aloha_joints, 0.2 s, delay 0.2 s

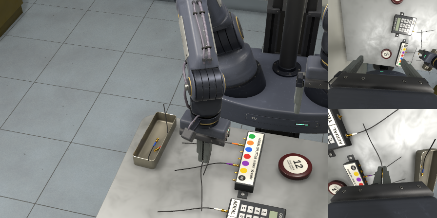R joints -11 27 -3 100 -23 58 33, 465 -181 62, 2 -1 -100, -19 -98 0, 3. L joints -34 30 -9 62 -14 97 25, 485 79 272, 0 0 -100, 0 -100 0, 110. Torso joints 423. Camera 1387 -39 1038, -73 -19 -66, -22 97 -4
[-0.590, 0.531, -0.154, 1.084, -0.238, 1.685, 0.441, 1.00, -0.199, 0.469, -0.046, 1.740, -0.400, 1.006, 0.574, 0.02, 0.423]

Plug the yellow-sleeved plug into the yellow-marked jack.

[-0.589, 0.531, -0.154, 1.083, -0.238, 1.685, 0.441, 1.00, -0.394, 0.465, -0.202, 1.747, -0.369, 1.012, 1.322, 0.00, 0.423]
